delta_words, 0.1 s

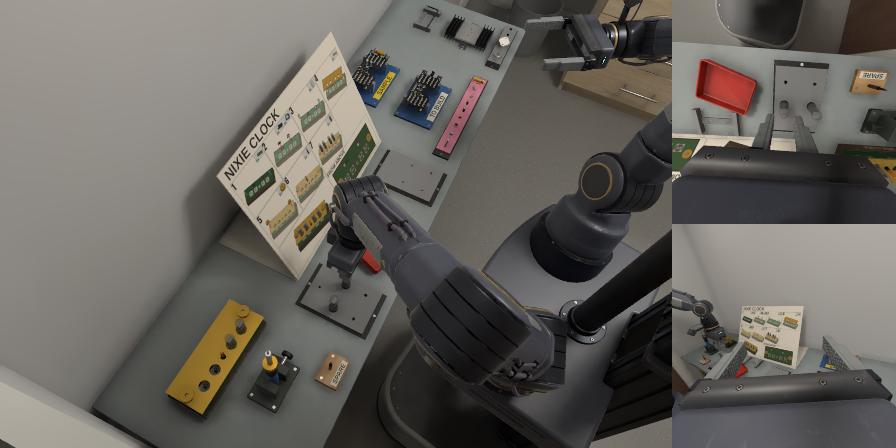R 432 649 813, -100 7 -6, -6 5 100, 110. L 72 861 427, 0 100 0, -47 0 -88, 28. Camera 1759, 5 86 52, 100 -5 0

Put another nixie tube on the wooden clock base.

R right 0 tipaway 0 L down 7 tipaway 0
